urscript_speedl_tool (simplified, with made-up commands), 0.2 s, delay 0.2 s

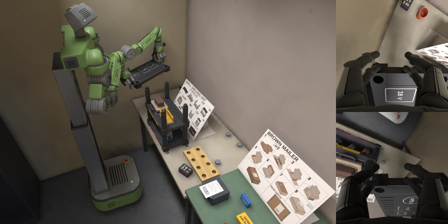R -321 924 1518, 20 96 20, -74 1 67, 54, tips 19 -35 146, 18 35 146, -18 36 146, -18 -36 147. L -105 914 1896, 0 100 1, 73 0 -68, 55, tips 18 36 147, 18 -35 147, -18 -35 147, -18 35 147. Base. Camera 2022, -2 62 78, 100 3 0

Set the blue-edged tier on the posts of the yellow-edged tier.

right: speedl(in_tool([-0.002, 0.002, 0.001, 0.00, 0.00, 0.00]), a=5)
right: rq_move(145)
right: set_thumb([0.000, 0.000, 0.000])
right: set_index([0.000, 0.000, 0.000])
right: set_middle([0.000, 0.000, 0.000])
right: set_ring([0.000, 0.000, 0.000])
left: speedl(in_tool([0.003, -0.001, 0.002, 0.00, 0.00, 0.00]), a=5)
left: rq_move(143)
left: set_thumb([0.000, 0.000, 0.000])
left: set_index([0.000, 0.000, 0.000])
left: set_middle([0.000, 0.000, 0.000])
left: set_ring([0.000, 0.000, 0.000])
set_base([0.000, 0.000, 0.00])
